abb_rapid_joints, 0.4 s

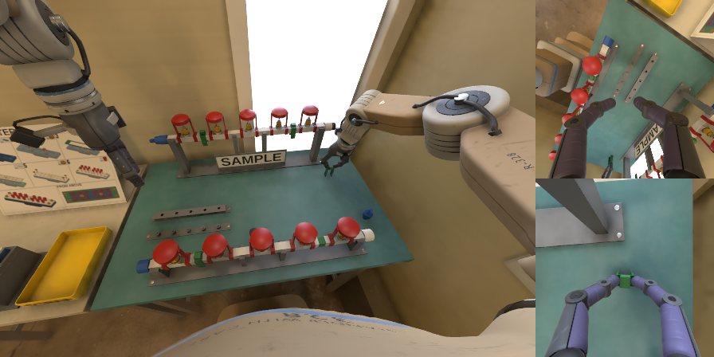R joints 92 21 -125 47 -52 14 -138, 580 -351 62, 26 -3 -97, -13 -99 0, 17, tips 0 -16 146, 0 17 147. L joints 139 22 -121 101 -72 41 13, 385 220 312, 0 0 -100, 86 50 0, 25, tips 0 21 146, 0 -21 146. Torso joints 537. Base. Camera 98 -12 584, 65 -10 -75, -15 -99 0
T_ROB_R: MoveAbsJ [92.2,21.4,-124.9,46.7,-52.0,14.1,-138.1], vmax, fine, tool0;
T_ROB_R: g_MoveTo 16.8;
T_ROB_R: Set_thumb [0.0,-16.0,146.0];
T_ROB_R: Set_index [0.0,17.4,146.6];
T_ROB_L: MoveAbsJ [139.2,22.1,-121.5,100.7,-71.9,41.0,13.0], vmax, fine, tool0;
T_ROB_L: g_MoveTo 25.4;
T_ROB_L: Set_thumb [0.0,21.2,146.1];
T_ROB_L: Set_index [0.0,-20.8,146.2];
Set_torso [537.1];
Set_base [0.0,0.0,0.0];

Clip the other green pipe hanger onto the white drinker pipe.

T_ROB_R: g_MoveTo 0.0;
T_ROB_R: Set_thumb [0.0,-6.6,142.7];
T_ROB_R: Set_index [0.0,5.3,142.3];
T_ROB_L: g_MoveTo 25.8;
T_ROB_L: Set_thumb [0.0,21.4,146.2];
T_ROB_L: Set_index [0.0,-20.5,146.1];
